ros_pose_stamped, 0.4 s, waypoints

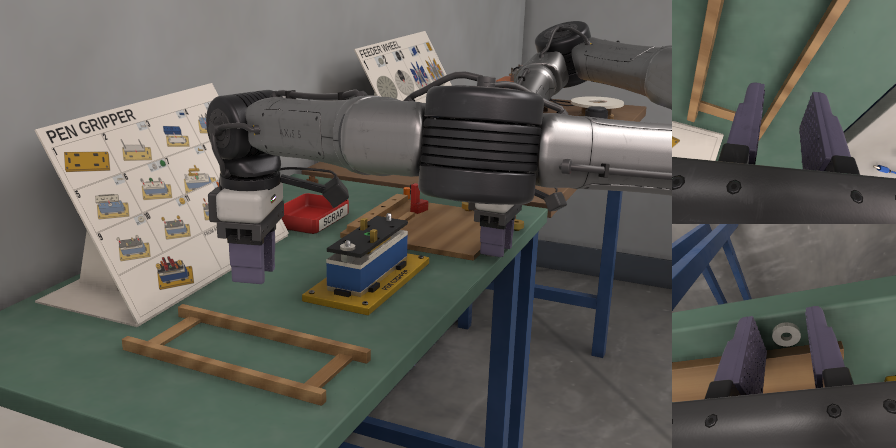R 350 -268 20, 0 0 -100, 31 95 0, 34. L 644 187 138, 0 0 -100, 5 100 0, 31. Base. Camera 379 1118 518, 16 -93 -32, -99 -17 0
right_pose: {position: {x: 0.3500, y: -0.2677, z: 0.0196}, orientation: {x: 0.157, y: 0.988, z: 0.000, w: 0.000}}
right_gripper: {position: 0.0340}
left_pose: {position: {x: 0.6441, y: 0.1874, z: 0.1383}, orientation: {x: -0.025, y: -1.000, z: -0.001, w: 0.000}}
left_gripper: {position: 0.0307}
base: {forward: 0.0000, left: 0.0000, turn_left: 0.000}

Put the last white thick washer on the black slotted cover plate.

right_pose: {position: {x: 0.3500, y: -0.2672, z: 0.0132}, orientation: {x: 0.157, y: 0.988, z: 0.000, w: 0.000}}
right_gripper: {position: 0.0170}
left_pose: {position: {x: 0.6443, y: 0.1874, z: 0.1384}, orientation: {x: -0.025, y: -1.000, z: -0.001, w: 0.001}}
base: {forward: 0.0000, left: 0.0001, turn_left: 0.000}
